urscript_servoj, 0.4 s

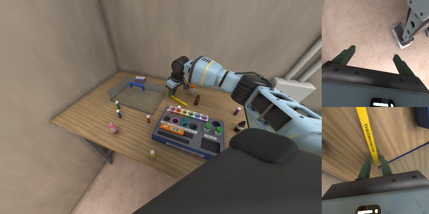R joints 104 45 -74 70 77 -81 6, 648 -363 830, 17 6 -98, -29 96 1, 28. L joints -16 8 -5 66 -55 0 -157, 1 290 350, 33 -2 -94, -63 -75 -21, 110. Torso joints 366. Base. Camera 200 -39 1269, 62 -33 -71, -48 -88 0
servoj([1.8234, 0.7912, -1.2900, 1.2216, 1.3505, -1.4052, 0.1101]) # right
rq_move(189) # right
servoj([-0.2750, 0.1444, -0.0938, 1.1499, -0.9622, -0.0046, -2.7316]) # left
rq_move(0) # left
set_torso([0.366])
set_base([0.000, 0.000, 0.0000])

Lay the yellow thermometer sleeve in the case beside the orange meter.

servoj([1.8074, 0.7840, -1.2921, 1.2095, 1.3421, -1.3897, 0.1051]) # right
